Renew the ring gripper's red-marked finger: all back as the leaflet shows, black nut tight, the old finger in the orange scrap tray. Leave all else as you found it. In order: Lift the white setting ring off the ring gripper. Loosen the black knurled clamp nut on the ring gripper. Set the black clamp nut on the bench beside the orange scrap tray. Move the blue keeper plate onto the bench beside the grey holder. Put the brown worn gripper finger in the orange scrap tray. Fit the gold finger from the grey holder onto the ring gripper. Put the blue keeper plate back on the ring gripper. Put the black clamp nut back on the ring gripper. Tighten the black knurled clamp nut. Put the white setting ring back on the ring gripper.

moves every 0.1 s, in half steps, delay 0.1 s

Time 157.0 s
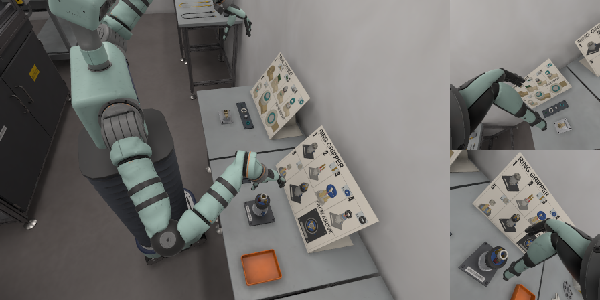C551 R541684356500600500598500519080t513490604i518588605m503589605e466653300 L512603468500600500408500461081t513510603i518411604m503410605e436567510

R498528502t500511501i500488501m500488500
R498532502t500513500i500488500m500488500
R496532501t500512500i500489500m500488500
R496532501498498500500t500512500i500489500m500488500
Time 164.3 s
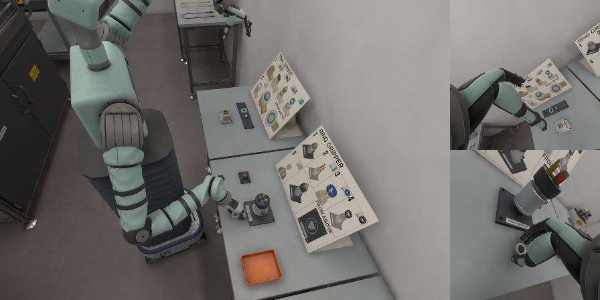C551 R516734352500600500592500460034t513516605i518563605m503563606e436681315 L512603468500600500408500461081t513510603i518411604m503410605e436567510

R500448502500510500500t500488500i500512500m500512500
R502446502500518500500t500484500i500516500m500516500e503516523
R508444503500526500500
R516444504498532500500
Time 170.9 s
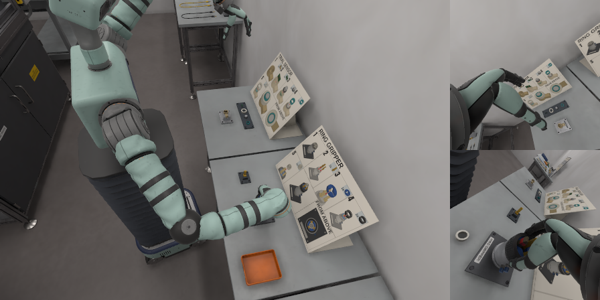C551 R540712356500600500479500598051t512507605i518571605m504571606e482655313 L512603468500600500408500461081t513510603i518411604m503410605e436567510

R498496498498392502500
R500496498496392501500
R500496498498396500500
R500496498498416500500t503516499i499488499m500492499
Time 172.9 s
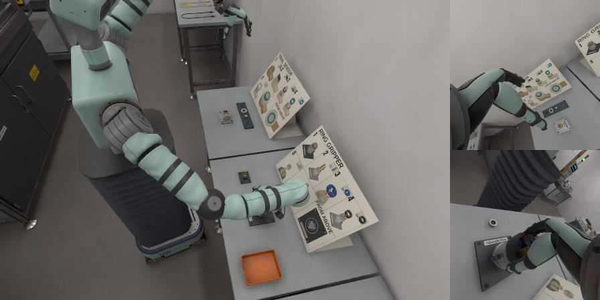C551 R541712355500600499452501588068t513499605i518580606m504580606e486654317 L512603468500600500408500461081t513510603i518411604m503410605e436567510

R496496501502608498500m500499499
R498496502502608498500
R497496504502608498500
R497498504500610498500e443492458
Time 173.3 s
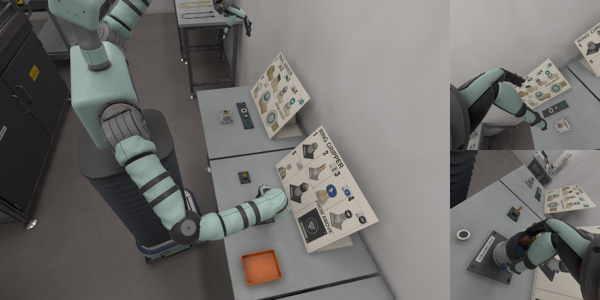C551 R540712355499600498523502597068t513499605i518580606m504579605e471655304 L512603468500600500408500461081t513510603i518411604m503410605e436567510

R497498504500608498500
R497496506502606498500e461522493
R497496508503608496500
R499494504501610496500
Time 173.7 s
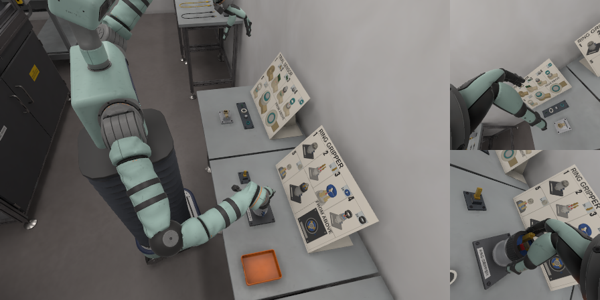C551 R540712356498600499587502550068t513499605i518580606m504579605e462659302 L512603468500600500408500461081t513510603i518411604m503410605e436567510

R502494502499610496500
R502496502498610498500
R502496502498610498500
R500496500498610498500
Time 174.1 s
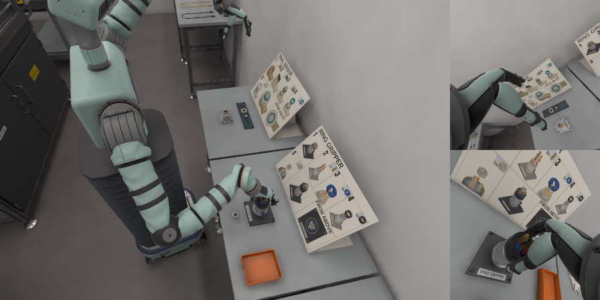C551 R541712356499600501591501459068t513499605i518580606m504579605e461678320 L512603468500600500408500461081t513510603i518411604m503410605e436567510

R500496500496610499500
R500496502496606499500
R495496503496592499500
R494498503496574501500
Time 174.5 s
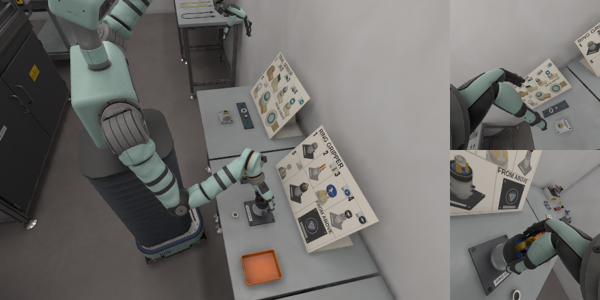C551 R542711355501600502543501409068t513499605i518580606m504579605e465688352 L512603468500600500408500461081t513510603i518411604m503410605e436567510

R495498503496542501500
hold
R496496501498502500500
hold
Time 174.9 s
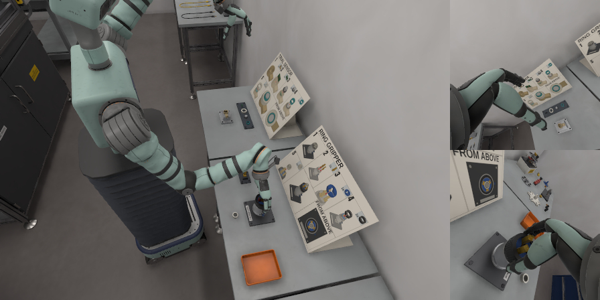C551 R542712356500600500517500402068t513499605i518580606m504579605e467687361 L512603469500600500408500461081t513510603i518411604m503410605e436567510

Rt500502500i500498500m500497500
R498498500500498500500t500505500i500496500m500495500
R500498502500494500500i500496500m500495500
R498496502500492500500t500504500i500496500m500495500
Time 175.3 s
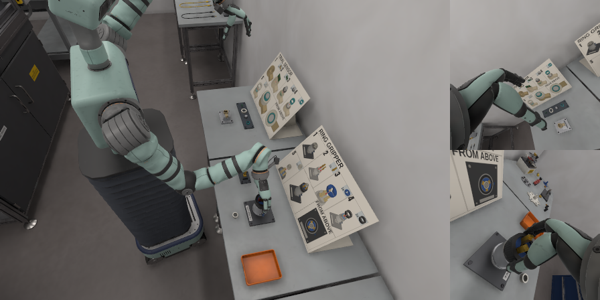C551 R541712356500600500518500402062t513502605i518577606m504576605e467687360 L512603468500600500408500461081t513510603i518411604m503410605e436567510

R498496500500494500500t500504500i500496500m500495500
R498498500500494500500t500504500i500496500m500495500
R496498499500492500500t499504500i500496500m500495500
R496496499500492500500t499499500i500496500m500501500
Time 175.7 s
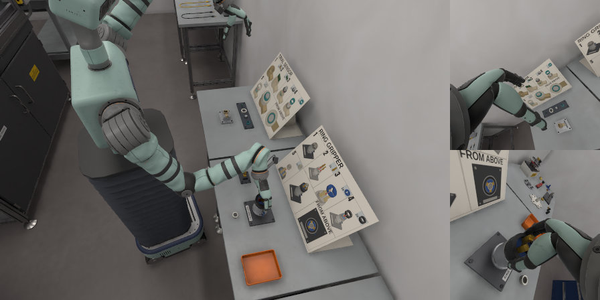C551 R542712356500600500524500403054t513505605i518573605m504572605e466688358 L512603468500600500408500461081t513510603i518411604m503410605e436567510

R498496500500494500500i500496500m500501500
R498496500500494500500t499503500i500499500m500499500
R498496502500490500500t500510500i500496500m500496500
R498496502500468500500t500516499i500493499m500494499e493500447
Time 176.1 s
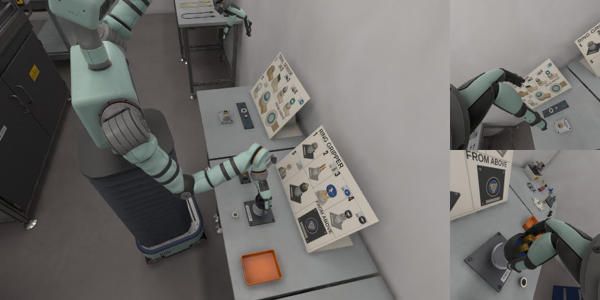C551 R542712356500600500529500404054t513504605i518571605m504572605e466688356 L512603468500600500408500461081t513510603i518411604m503410605e436567510

R498496500500444498500t500517499i500491499
R498496500502420500500i500490499m500493499
R496496499502400500500e485452348
R494496499500392500500
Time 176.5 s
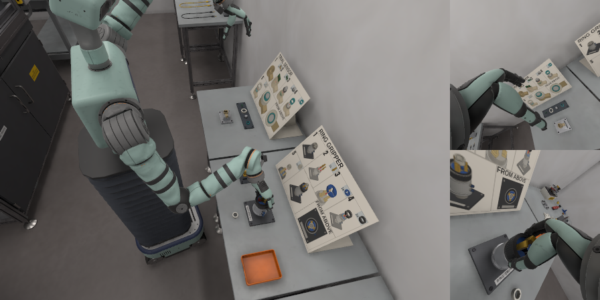C551 R542712356500600500571500429051t513506605i518570605m503571605e462683330 L512603468500600500408500461081t513510603i518411604m503410605e436567510

R494498499500390502500
R494498501502390502500
R494498501502390500500
R492498499502390500500
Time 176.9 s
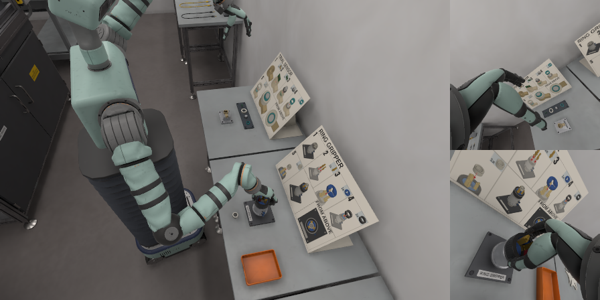C551 R541712356500600498600501506051t514507605i518571605m503571605e461664305 L512603468500600500408500461081t513510603i518411604m503410605e436567510

R492498497504390503500
R495498495502392502500e537434481
R497498494502394500500
R497498495502392500500
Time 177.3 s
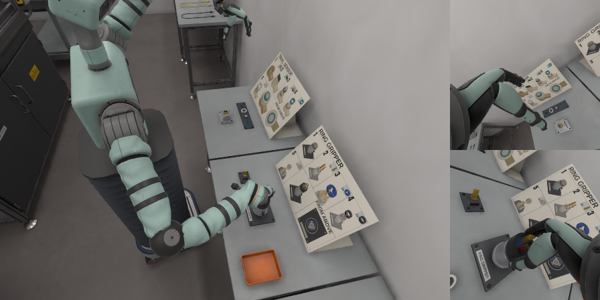C551 R540712356500600498563501578051t514508605i518572605m503572605e469650300 L512603468500600500408500461081t513510603i518411604m503410605e436567510

R497496495502392500500
R499496496502390502500
R498498498500390502500
R498498498498392500500
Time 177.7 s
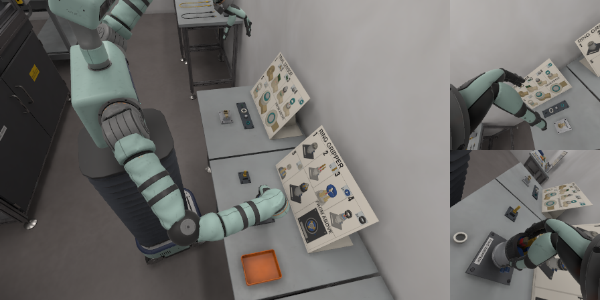C551 R540711356500600500485500599051t513508605i518572605m503572605e482652311 L512603468500600500408500461081t513510603i518411604m503410605e436567510

R498496498498392500500
R498496498498390502500
R500496500498392502500
R500496500498410500500t503514499i499489500m501492499
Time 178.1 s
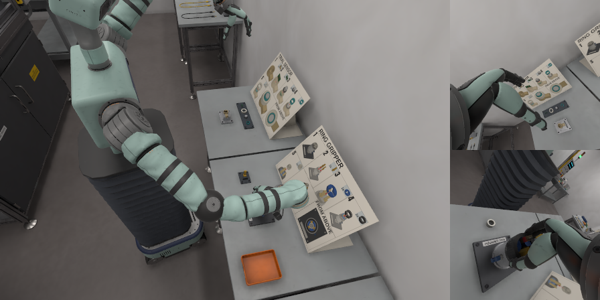C551 R541711355500600501417500555051t512507605i518571605m503572605e495651328 L513603468500600500408500461081t513510603i518411604m503410605e436567510

R498496500498432500500
R498496500498462500500
R498496500498486500500
hold
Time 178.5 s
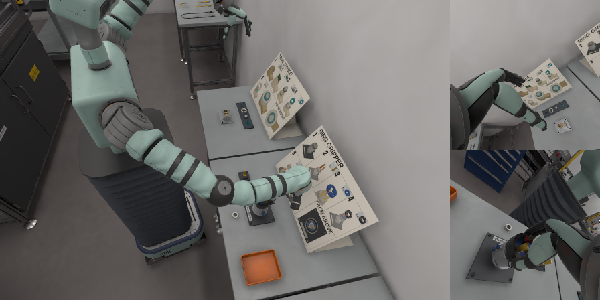C551 R541711355500600500401500516051t514507605i517571606m503571605e498650333 L512603468500600500408500461081t513510603i518411604m503410605e436567510

hold
R498498498500504500500t500512499i500492499m500495499
R498498498500508498500t500504500i500497500m500498500
R498496500500508498500t500499500i500501500m500501500
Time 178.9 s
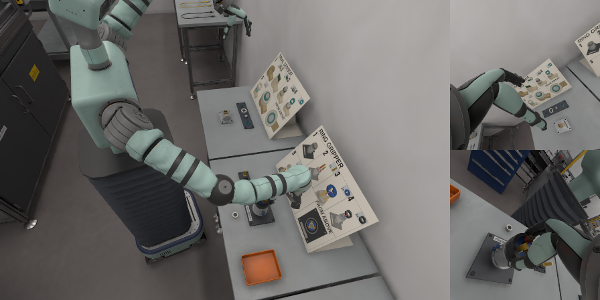C551 R541711355500600500401500517051t514507605i517571605m503571605e498650333 L512603468500600500408500461081t513510603i518411604m503410605e436567510

R498496500500512500500t501498500i500501500m500501500
R496498499500536500500t501498500i500502500m500502500
R496498501500564500500t501497500i500502500m500502500
R495496503500588500500t500494500i500506500m500506500
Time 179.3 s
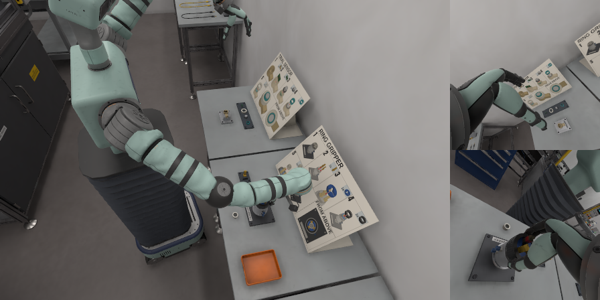C551 R541711355500600500407500537056t514505605i517573606m503574605e496650328 L513603468500600500408500461081t513510603i518411604m503410605e436567510

R496496501500602498500i500506500m500507500
R496496501500608498500t499496500m500505500
R496496501502610498500
R496496501502608498500
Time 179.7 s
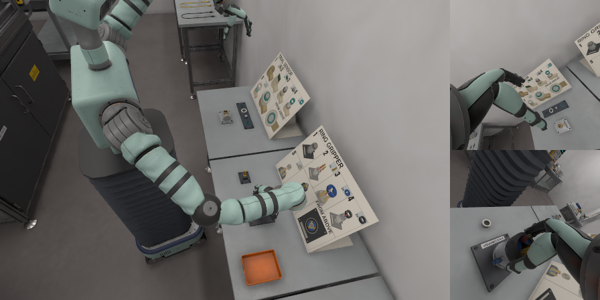C551 R541712355500600498460501592067t514499605i517579606m503580605e483652313 L512603468500600500408500461081t513510603i518411604m503410605e436567510

R498494502502608498500
R497496504502610498500
R497498504500608498500e448484454
R497496504500606498500e460492470
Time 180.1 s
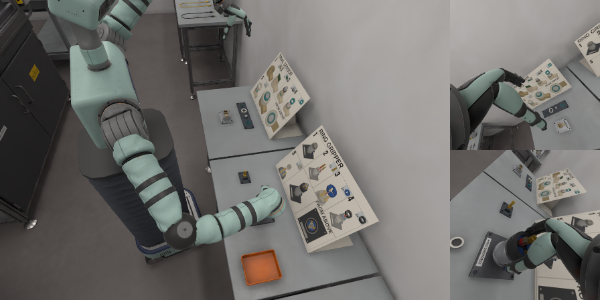C551 R540712355499600498541502591068t513499605i517579606m503580605e470649300 L512603468500600500408500461081t513510603i518411604m503410605e436567510

R497494508503602496500e457532492
R497494508503604496500e457568516
R500496502501608496500e468584538
R504494501499610496500
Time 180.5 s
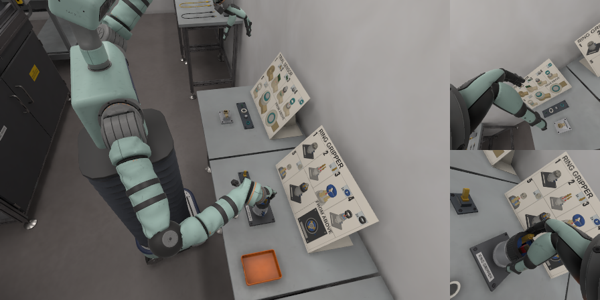C551 R540712356498600500594502534068t513499605i517579606m503580605e462661303 L512603468500600500408500461081t513510603i518411604m503410605e436567510

R502494500499610496500
R502496502498610498500
R502496502498610498500
R500496500496610499500
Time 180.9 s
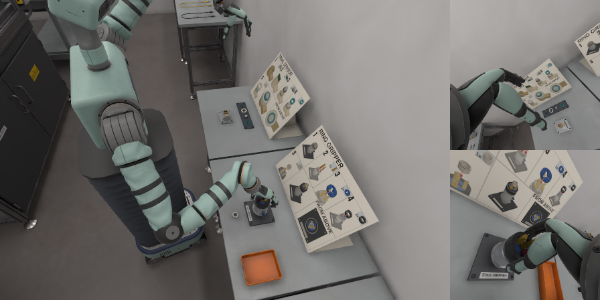C551 R541711356500600502588501453068t513499605i517579606m503580605e463679324 L512603468500600500408500461081t513510603i518411604m503410605e436567510

R500496502496608499500
R497496504496596499500
R494496503496580501500
R494498503496548501500
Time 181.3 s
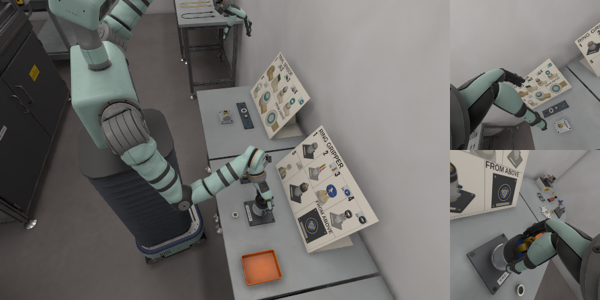C551 R542711355500600501524501403068t513499605i517579606m503580605e467687356 L512603469500600500408500461081t513510603i518411604m503410605e436567510

hold
hold
hold
R498496500500498500500t500501500i500499500m500498500
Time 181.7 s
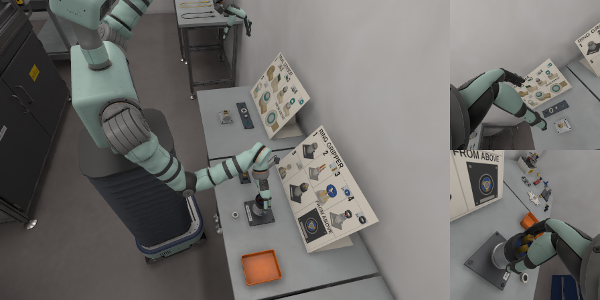C551 R541711356500600500517500402068t513499605i517579606m503580605e468687359 L512603468500600500408500461081t513510603i518411604m503410605e436567510

R498496500500496500500t500504500i500496500m500495500
R498496502500494500500
R498496502500492500500t499504500i500496500m500495500
R498498500500492500500t499503500i500496500m500495500
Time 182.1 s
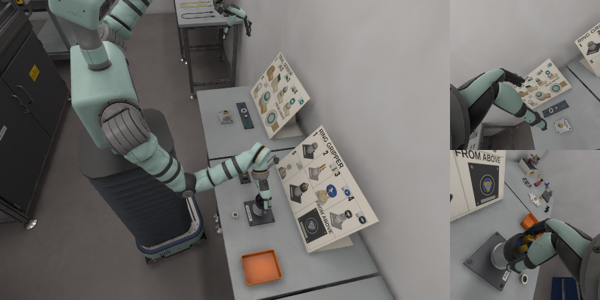C551 R542711356500600500521500402061t513502605i517576606m503576605e467687358 L512603468500600500408500461081t513510603i518411604m503410605e436567510

R498498500500494500500t500503500i500496500m500495500
R498496500500494500500t500503500i500496500m500495500e500498484
R496496499500492498500t500501500i500496500m500495500
R498496500500492498500t500498500i500496500m501500500
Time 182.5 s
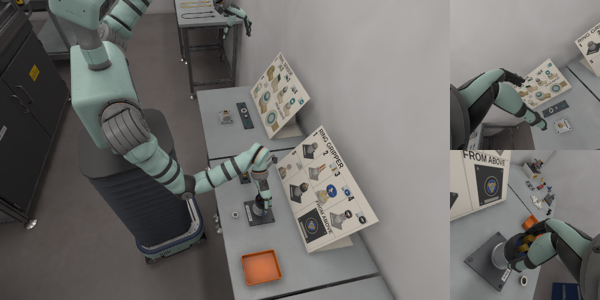C551 R542711356500600500526500404054t513504605i517572606m503571605e467687354 L512603468500600500408500461081t513510603i518411604m503410605e436567510

R498496500500490500500t500502500i500499500m500499500
R498496502500470500500t500510500i500496500m500498500
R498496502500444500500t500516499i500493499m500495499
R498496502500418500500t500515499i500491499e488470371
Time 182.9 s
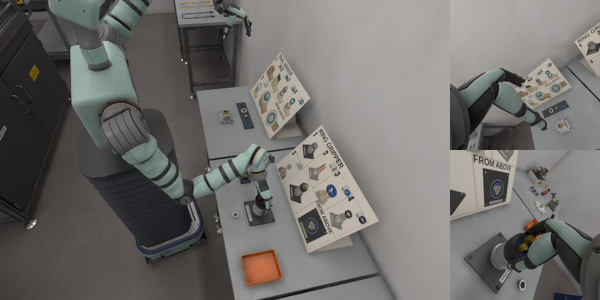C551 R542711356500600499544499410053t513505605i517571606m503571606e465687344 L512603468500600500408500461081t513510603i518411604m503410605e436567510

R496496501502400500500t500515499i500489499m501493499
R494496499502392502500t501515499
R494498499502390502500t500515499m501492499
R494496501502390500500
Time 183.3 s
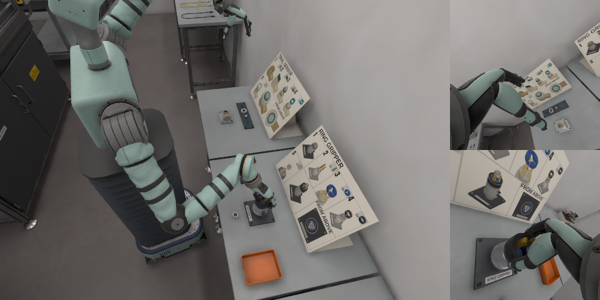C551 R541711356500600499594500465051t514506605i518570605m503570605e462672313 L512603468500600500408500461081t513510603i518411604m503410605e436567510

R494496501502390500500
R492498501502390502500
R492498499502392502500
R493498495502396502500
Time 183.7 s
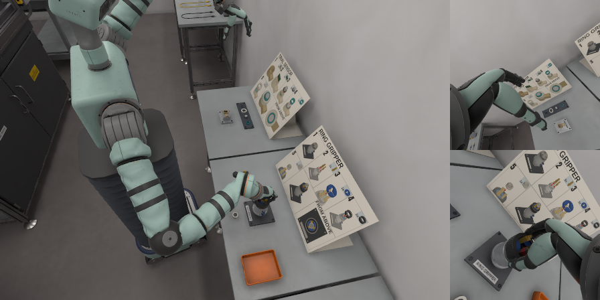C551 R541711357499600498588501547051t512507605i518571605m503571605e466651299 L513603468500600500408500461081t513510603i518411604m503410605e436567510

R495498493502398500500
R497496494502396500500e536514529
R497496495502392502500
R497498495502392502500
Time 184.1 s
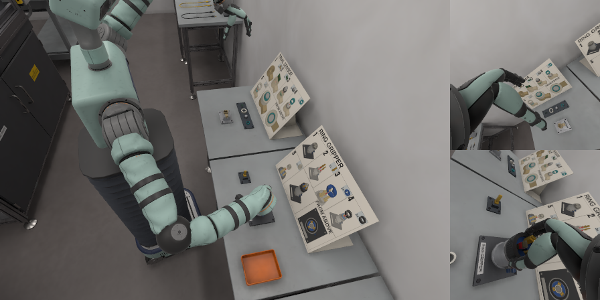C551 R540711356500600499528501596051t513508605i518571605m503572605e474650304 L512603469500600500408500461081t513510603i518411604m503410605e436567510

R499498496500392500500
R498496498498390500500
R498496498498390502500
R498496498498392502500
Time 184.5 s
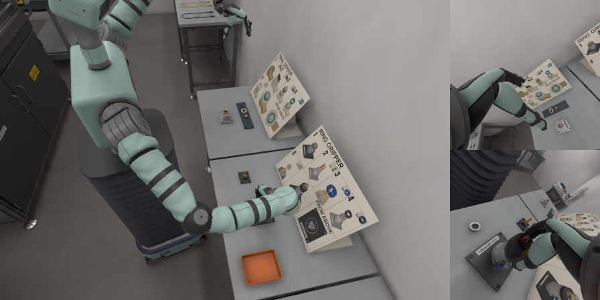C551 R540711355501600501447500585051t512507605i518571605m503572605e489651319 L512603468500600500408500461081t513510603i518411604m503410605e436567510

R500496498498394500500
R500496498498410500500
R498496498496430499500
R498496498496458499500t502514499
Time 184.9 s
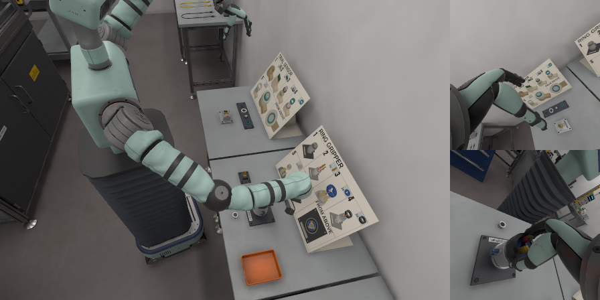C551 R541711355500600501404500528051t512507605i518571605m503571606e498650331 L512603469500600500408500461081t513510603i518411604m503410605e436567510

hold
hold
R498496500500504500500t502511500i499491500m501493499
R498496500500508500500t501504500i500497500m500497500
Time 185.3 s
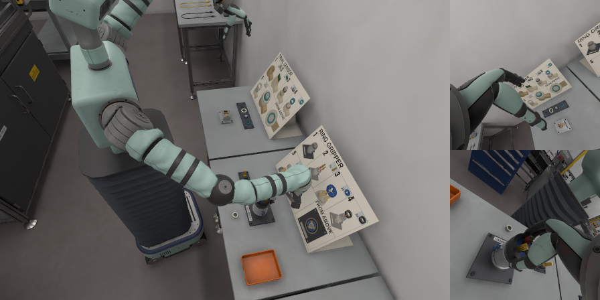C551 R541711355500600500401500516051t512507605i518570605m503571606e498649333 L512603468500600500408500461081t513510603i518411604m503410605e436567510

R498496500500508498500t500499500i500501500m500501500
R498496500500514498500t500499500i500501500m500501500
R498498500500538500500t501498500i500502500m500502500
R496498501500566500500t501498500i500502500m500502500
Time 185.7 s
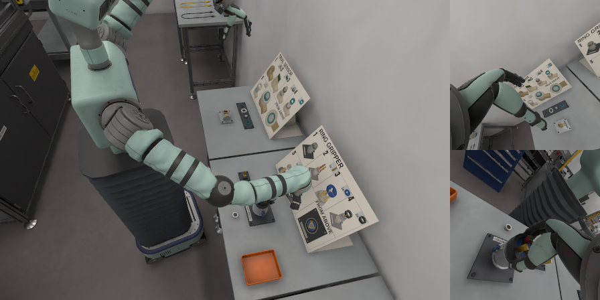C551 R541711355500600500403500525055t511505605i518572605m503573606e497650330 L512603468500600500408500461081t513510603i518411604m503410605e436567510

R495496503500588500500t500495500i500506500m500505500
R496496501500602498500t500495500i500507500m500506500
R496496501500608498500
R495496503502610498500t501498500i500502500
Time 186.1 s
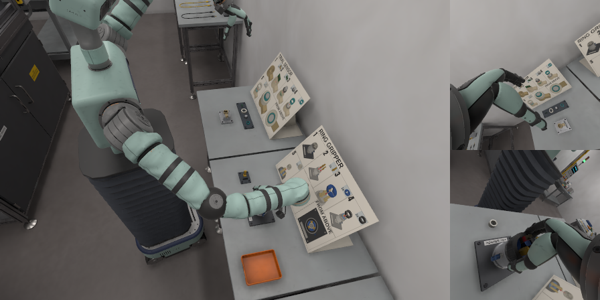C551 R541711355500600498450501587066t512500605i518579606m503579606e487651316 L513603468500600500408500461081t513510603i518411604m503410605e436567510

R495496503502610498500m501501500
R498494502502610498500
R498496502502610498500
R497498504503608496500
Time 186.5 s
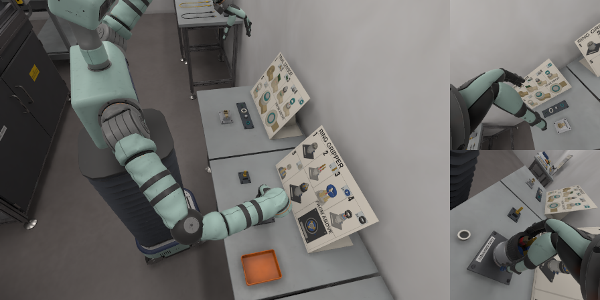C551 R540711355499600498522502598068t513499605i518580606m504580606e473649302 L512603468500600500408500461081t513510603i518411604m503410605e436567510

R497496506503604496500e466478467
R497494508502600498500e463522489
R497494508502600498500e460566511
R499494504501606496500
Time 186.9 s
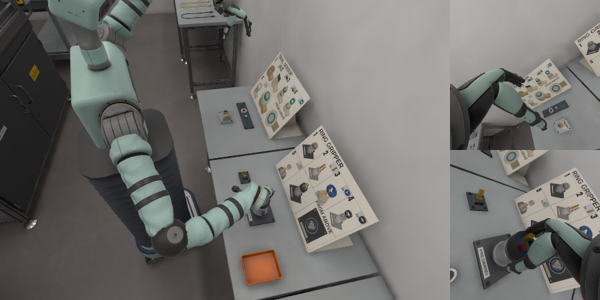C551 R540711356498600499584502554068t513499605i518580606m504580606e465653299 L512603468500600500408500461081t513510603i518411604m503410605e436567510

R502494502499610496500
R504494503499610496500
R502494502499610496500
R502494502498610498500
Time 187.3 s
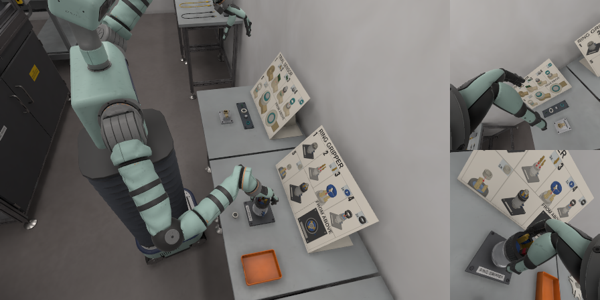C551 R541711356499600501597501474068t513499605i518580606m504580606e464672314 L512603468500600500408500461081t513510603i518411604m503410605e436567510

R502494500498610498500
R500494500496610497500
R496496501496598499500
R495498503496582499500e516520646
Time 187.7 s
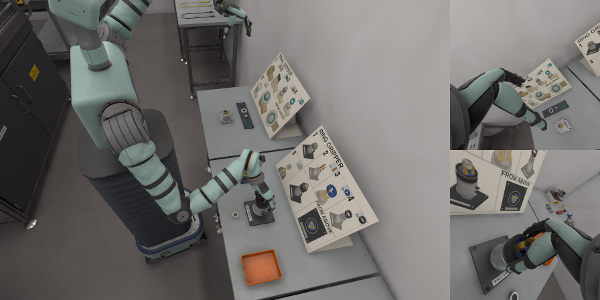C551 R542711355500600502547501411068t513499605i518580606m504580606e467686346 L512603468500600500408500461081t513510603i518411604m503410605e436567510

R495498503496552499500
hold
R496498499498504500500
hold
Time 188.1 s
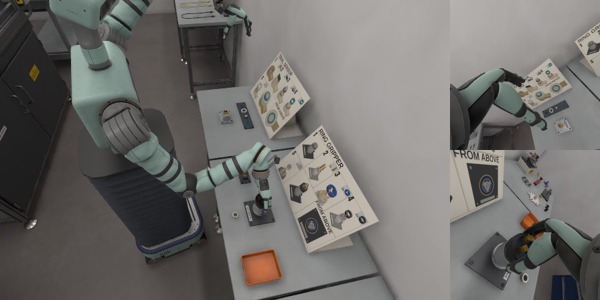C551 R542711356500600500517500401068t513499605i518580606m504580606e468687358 L512603469500600500408500461081t513510603i518411604m503410605e436567510

Rt500501500m500499500
R498496500500498500500t500504500i500496500m500496500
R498496502500494500500
R498496502500492500500t500504500m500496500
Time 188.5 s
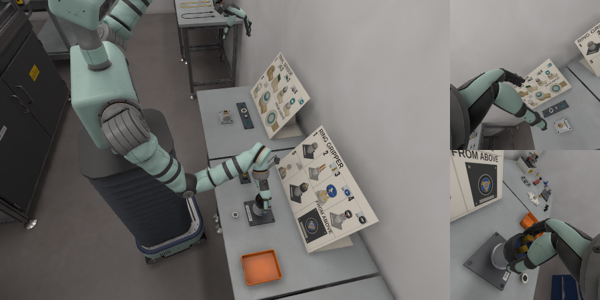C551 R542711356500600500518500402064t513501605i518578606m504578606e468687357 L512603468500600500408500461081t513510603i518411604m503410605e436567510

R498496500500494500500t500504500i500496500m500495500
R496498499500494500500t500504500i500496500
R496498499500494500500t500504500m500495500
R498496500500494500500t500499500i500496500m500495500
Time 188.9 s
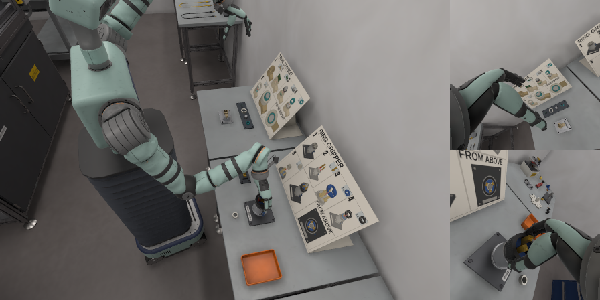C551 R541711356500600500523500403055t513505605i518573606m504573606e467687355 L512603468500600500408500461081t513510603i518411604m503410605e436567510

R498496500500492500500i500496500m500495500
R498496502500492500500i500496500m500500499
R498496502500492500500t499505500i500499500m500499499
R498496502500474498500t500511500i499495500m500497499
